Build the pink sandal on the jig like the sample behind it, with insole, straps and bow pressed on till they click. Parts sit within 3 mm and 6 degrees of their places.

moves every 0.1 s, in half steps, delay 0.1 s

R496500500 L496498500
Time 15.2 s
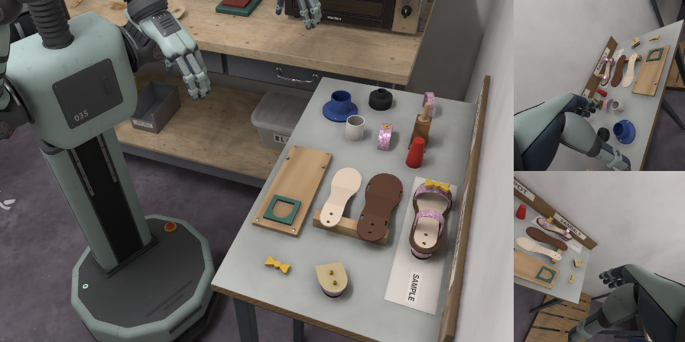C545 R464615421500600500568500427080t513490603i518589604m503590605r489590602e383586445 L515634506501600500432500573080t513510603i518411604m503411605r489410602e442580504

B504502502
B514506508
B527511515
B538515521
B544518525
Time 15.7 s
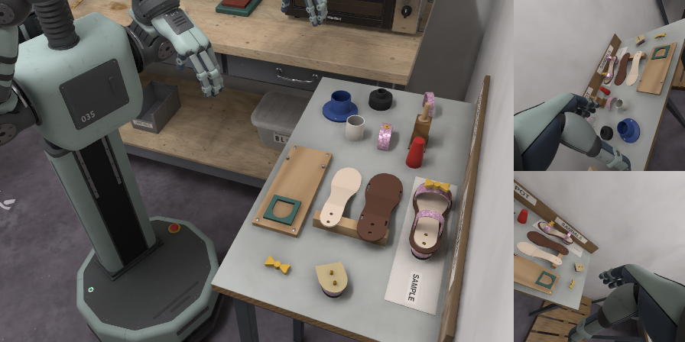C545 R475615421501600500571500429080t513490603i518589604m503590605r489590602e396586441 L523634507501600500429501571080t513510603i518411604m503411605r489410602e452580502

B546519526
B543518524
R489494505 B534515519
B522510513
B509504506
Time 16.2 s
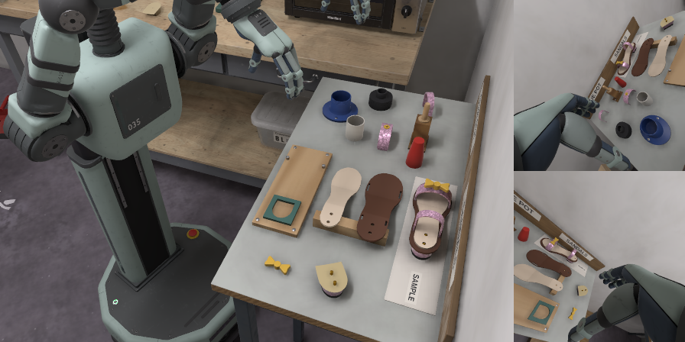C545 R504616420500600500576500435080t513490603i518589604m503590605r489590602e419586434 L545635510500600500424500565080t513510603i518411604m503411605r489410602e471580500

hold
hold
hold
hold
hold
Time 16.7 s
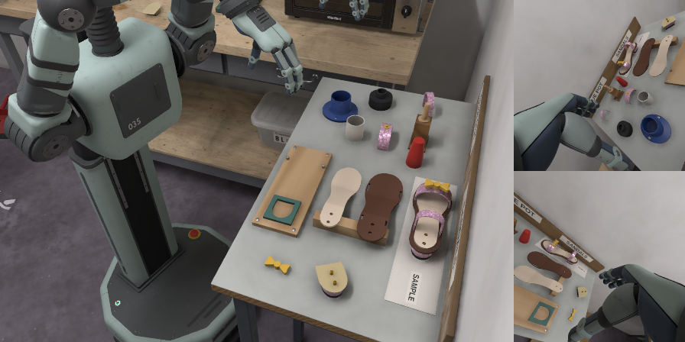C545 R502615420500600500576500435080t513490603i518589604m503590605r489590602e420586434 L543634510501600500424500565080t513510603i518411604m503411605r489410602e471580500

hold
L494496501
hold
hold
R488500481500506500500 L495502480500502500500t500499501i500502501m500502500r500502500e494500496
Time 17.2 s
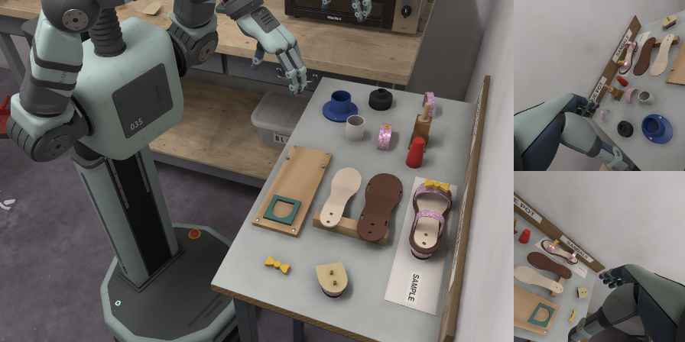C545 R502615420500600500576500435080t513490603i518589604m503590605r489590602e420586434 L543634510501600500424500565080t513510603i518411604m503411605r489410602e471580500

R478500460500512500500e481490485 L495508458500506500500t500496501i500504501m500505500r500505500e483498488
R462500434500518500500 L487510430500510500500t500486503i500509502m500506500e479502472
R449498416500522500500 L482512411500514500500t500497501i500501500m500501500r500501500
R444498405500524500500e464486469 L479516401500514500500t500501500i500499500m500501500r500501500
R443498403500526500500e465488470 L482518397500514500500e479508462
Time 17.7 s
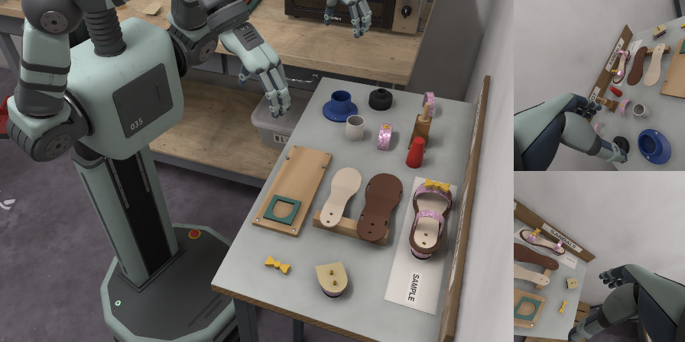C545 R493615402500600500564500424080t513490603i518589604m503590605r489590602e412582427 L541638491500600500430500572076t513504605i518415605m503415605r490414602e466582491

R445498407500528500500 L484520401500516500500e478508469
R445500407500528500500 L484518401499516498500
R446500406500526500500e480498479 L484520401500516500500e487514466
R445500403500528500500e486498480 L482522397500516500500e487506482
R444498405497528499500e492502475 L483520399500514500500e488498499
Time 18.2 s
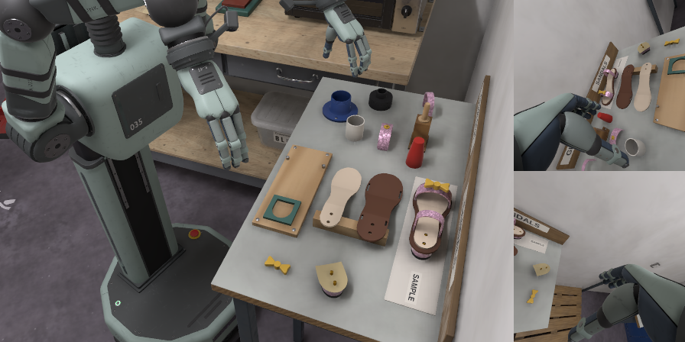C545 R479615377500600501543501410080t513490603i518589604m503590605r489590602e406581420 L537644464500600501442499581078t513506605i518415606m503416605r490415602e461584483

R444498405497526499500e499506471 L483520399499514498500e495500498
R445498407500526500500e504508480 L484522401499516498500e504504494
R447498408500526500500 L484524401500516500500e513510485
R453498414498524501500 L484524401500514500500e520510486
R458498425498522501500 L486526400500514500500e528508493
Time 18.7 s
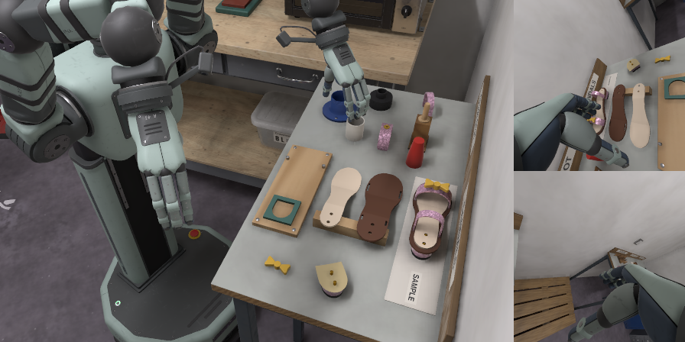C545 R465615351500600500520500402080t513490603i518589604m503590605r489590602e407583414 L533650436500600501453499588078t513506605i518415606m503416605r490415602e462585481

R465498444500518500500 L484528401497516499500e538510495
R476498465500510500500 L484528405497516499500e540516487
R487498484498506501500 L484528405499516498500e541524475
R494498496 L485530403500514500500e545532469
L485534403500514500500e547540463
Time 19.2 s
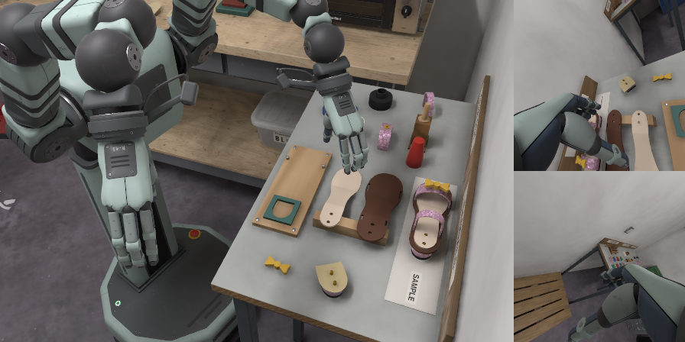C545 R460615342500600500511500401080t513490603i518589604m503590605r489590602e410585411 L529658409500600501466499594078t513506605i518415606m503416605r490415602e472590477

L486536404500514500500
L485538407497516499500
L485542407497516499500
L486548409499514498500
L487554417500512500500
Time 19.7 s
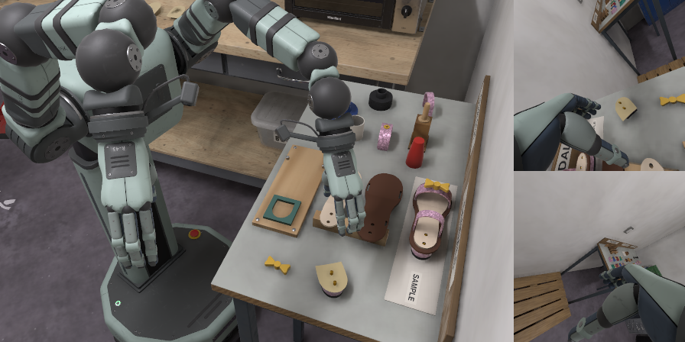C545 R460615342500600500511500401080t513490603i518589604m503590605r489590602e409585411 L525669383500600500479500598078t513506605i518415606m503416605r490415602e482606464

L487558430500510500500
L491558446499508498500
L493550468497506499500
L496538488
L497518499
